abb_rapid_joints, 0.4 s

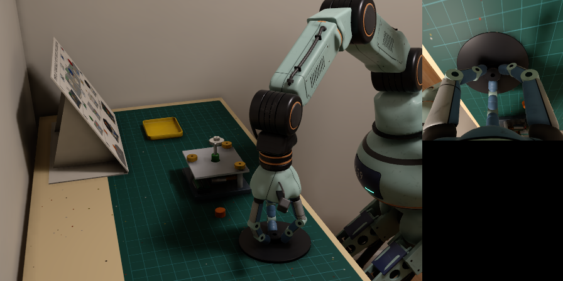R joints -42 46 59 -8 68 85, 460 426 21, -1 -1 -100, 76 -65 0, 25, tips 0 -20 146, 18 10 146, -17 11 146. Torso joints 188. Base. Camera 779 1306 621, -20 -90 -40, -97 23 -3
MoveAbsJ [-42.1,46.0,58.9,-7.8,68.0,84.8], vmax, fine, tool0;
g_MoveTo 24.6;
Set_thumb [0.0,-19.9,145.9];
Set_index [17.7,10.2,145.7];
Set_middle [-17.4,10.8,145.9];
Set_torso [187.5];
Set_base [0.0,0.0,0.0];

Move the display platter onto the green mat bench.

MoveAbsJ [-42.1,46.1,58.9,-7.8,68.0,84.8], vmax, fine, tool0;
g_MoveTo 36.0;
Set_thumb [0.0,-26.0,146.2];
Set_index [22.3,12.8,146.0];
Set_middle [-22.5,13.4,146.3];
